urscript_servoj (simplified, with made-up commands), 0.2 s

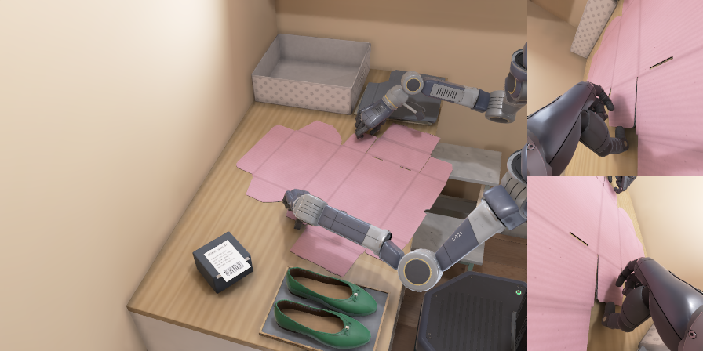R joints 74 41 -74 94 63 -59 -56, 531 -276 810, 36 -10 -93, 59 79 15, 18, tips 19 22 109, 17 67 107, 6 43 74, -10 40 67, -21 39 59. L joints 30 55 -57 57 79 -58 -76, 654 132 807, 36 -5 -93, -23 96 -14, 19, tips 19 -22 109, 17 -68 107, 6 -44 74, -10 -40 66, -21 -39 60. Torso joints 516. Base. Camera 288 1150 2009, 30 -66 -69, -94 -33 -9
right: servoj([1.2903, 0.7139, -1.2879, 1.6450, 1.0924, -1.0380, -0.9753])
right: rq_move(207)
right: set_thumb([0.019, 0.022, 0.109])
right: set_index([0.017, 0.067, 0.107])
right: set_middle([0.006, 0.043, 0.074])
right: set_ring([-0.010, 0.040, 0.067])
right: set_little([-0.021, 0.039, 0.059])
left: servoj([0.5269, 0.9629, -0.9971, 0.9972, 1.3789, -1.0083, -1.3336])
left: rq_move(205)
left: set_thumb([0.019, -0.022, 0.109])
left: set_index([0.017, -0.068, 0.107])
left: set_middle([0.006, -0.044, 0.074])
left: set_ring([-0.010, -0.040, 0.066])
left: set_little([-0.021, -0.039, 0.060])
set_torso([0.516])
set_base([0.000, 0.000, 0.0000])

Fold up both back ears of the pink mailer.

right: servoj([1.1549, 0.7880, -1.2247, 1.5017, 1.2008, -1.0126, -1.0694])
right: rq_move(247)
right: set_thumb([0.019, 0.028, 0.106])
right: set_middle([0.007, 0.044, 0.074])
right: set_ring([-0.010, 0.040, 0.066])
left: servoj([0.5438, 0.9555, -0.9929, 1.0071, 1.3706, -1.0008, -1.3170])
left: rq_move(245)
left: set_thumb([0.020, -0.027, 0.106])
left: set_index([0.017, -0.067, 0.108])
